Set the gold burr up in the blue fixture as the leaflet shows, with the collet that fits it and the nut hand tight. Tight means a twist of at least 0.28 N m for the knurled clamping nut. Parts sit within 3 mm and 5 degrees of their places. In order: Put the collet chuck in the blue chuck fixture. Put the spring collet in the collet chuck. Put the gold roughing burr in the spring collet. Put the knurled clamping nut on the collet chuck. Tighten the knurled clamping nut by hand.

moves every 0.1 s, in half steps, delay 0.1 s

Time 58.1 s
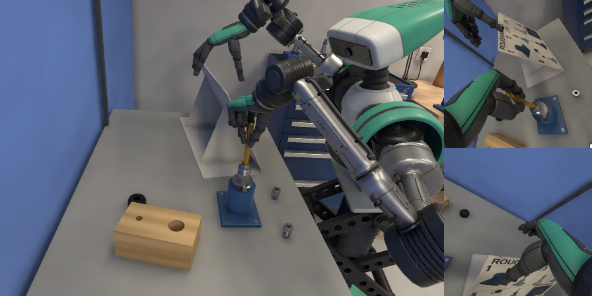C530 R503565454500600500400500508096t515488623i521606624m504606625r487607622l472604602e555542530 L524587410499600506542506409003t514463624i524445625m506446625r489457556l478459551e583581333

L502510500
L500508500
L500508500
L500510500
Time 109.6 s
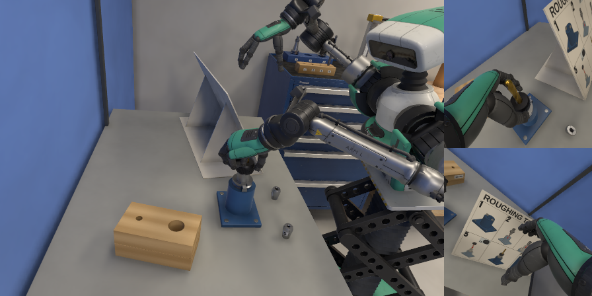C530 R535566485500600500401500487096t515488623i521606624m504606625r487607622l472604602e592550561 L524603411510593536597499476045t516483625i524424625m506423626r490460562l479461556e611571340

L504500501498404501500r500500502l500500502
L504498501498398501500r500500502
L504498501498392501500r500500502l501500502
L504500501496388501500r500500502l501500501
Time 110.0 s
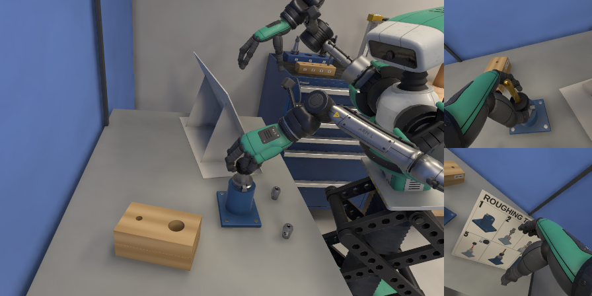C530 R535566485500600500401500487096t515488623i521606624m504606625r487607622l472604602e592550561 L524603410483593534589499545045t516483625i524424625m506423626r490460564l478461558e609568341

L501500502496386499500e402414587
L501500502496388499500
L503496503496424501500e438454575
L503498503496468499500t499499499
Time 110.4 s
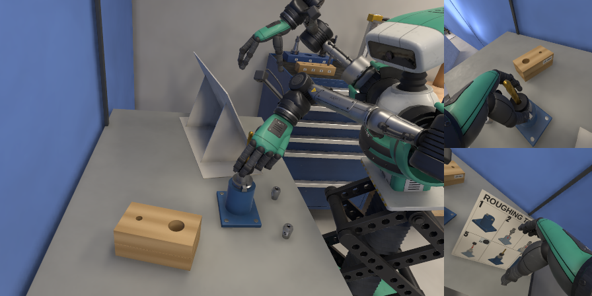C530 R535566485500600500401500487096t515488623i521606624m504606625r487607622l472604602e592550560 L523603410464593511527499596045t516484625i524424625m506423626r490460566l479461559e590553357

hold
hold
hold
Lt500499500
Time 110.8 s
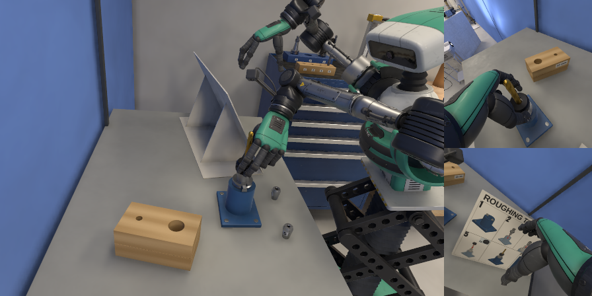C530 R535565484500600500401500487096t515488623i521606624m504606625r487607622l472604602e592550560 L524603410463593504513500599045t515483624i524424625m506423626r490460566l479461559e587551361

L500500500500502500500t500500501i500504500m500505499
L500500498500506500500i500505500
L501500496500514500500t500501500m500505500
L499500496500530500500t500496499i500501500m500501500
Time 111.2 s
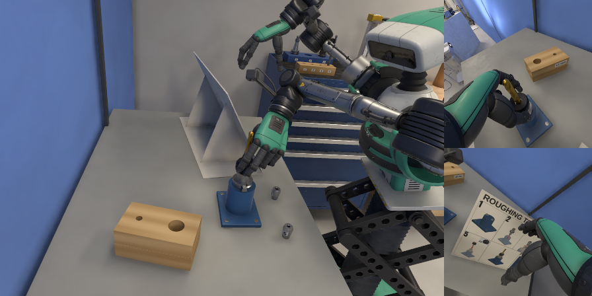C530 R535566485500600500401500487096t515488623i521606624m504606625r487607622l472604602e592550560 L523603410463593505515501599042t515484625i524427625m506427625r490460566l479461559e587551361

L499500498500550498500t501482497i499505499m500506498r500500498l500500499
L499500498502574499500t502471493i499511497m500511496r500500497l500500497e564540433
L497500495502594499500t502467490i499513496m500514495
L497500495502602500500t501470491i499511497r500500497l501500497
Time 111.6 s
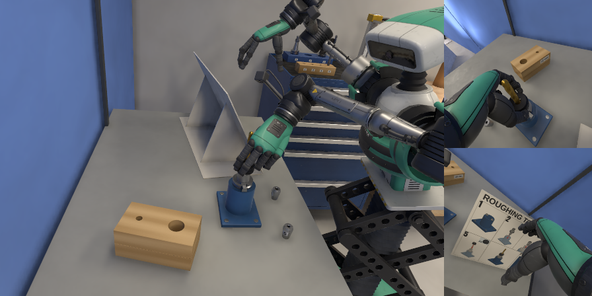C530 R535566485500600500401500487096t515488623i521606624m504606625r487607622l472604602e592550561 L523603410468593518549500587036t516480624i523431625m506429624r490460564l479461558e596556351

L497500495502602500500t501470491i498512497m500515495r500500497
L495500497502600500500t500472492i498511498m500514496l501499498
L494500499502598500500t500475493i499510498m500513496r500500497l500500498
L494500499502594500500t499477494i499508498m500510497l500500498
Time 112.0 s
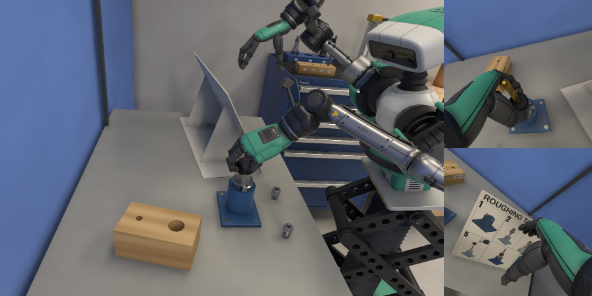C530 R535566485500600500401500487096t515488623i521606624m504606625r487607622l472604602e592550561 L523603411490593535595499530035t517480624i523431625m506429624r490460561l479460555e611570340

L494500499502592499500t499481496i499506499m500508498r500499497l500500498
L494500499502592499500t498483496i499505499m499507498l500499498e469482515
L496500501502594499500t498485497i499504499
L496500501502596499500r499499499l500499499
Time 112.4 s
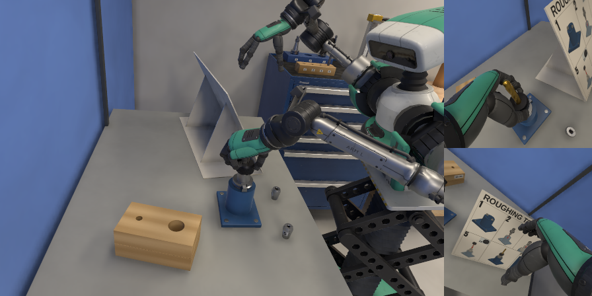C530 R535566485500600500401500487096t515488623i521606624m504606625r487607622l472604602e592550561 L524603411515593533592499462036t517480624i524431625m506429625r490459558l479460552e609571341

L495500503502600499500t498483497i499506499m500508498l500499499e415470551
L495500503502602499500t498481496i499507499m500509498r500499499
L497500503502602499500r500499499
L499500506502602499500e408492586
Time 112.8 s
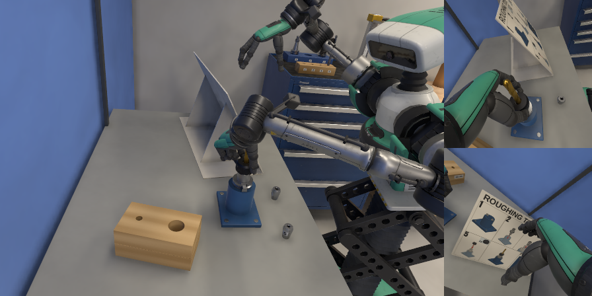C530 R535565485500600500401500487096t515488623i521606624m504606625r487607622l472604602e592550560 L524603411534593515543499410036t517480625i524430625m506428625r490458557l478459551e593565350

L499500506500600498500t498483496r500499499
L499500504500568498500
L499500504499528498500t498485497i499506499m500509498
L500500502499508498500
